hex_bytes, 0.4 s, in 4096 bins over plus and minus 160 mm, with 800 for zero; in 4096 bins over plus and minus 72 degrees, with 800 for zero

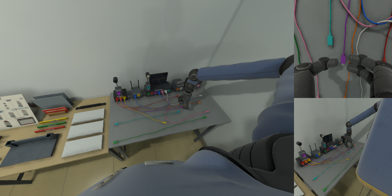R 349 799 569, 3 100 0, -21 1 98, 22, tips 0 -23 158, 15 21 160, -15 21 160. Base. Head -12 50. Camera 1622, 0 77 64, 100 0 0

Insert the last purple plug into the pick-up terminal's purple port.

7B78149707FE826807DAD800800800800800800800800800800800800800800
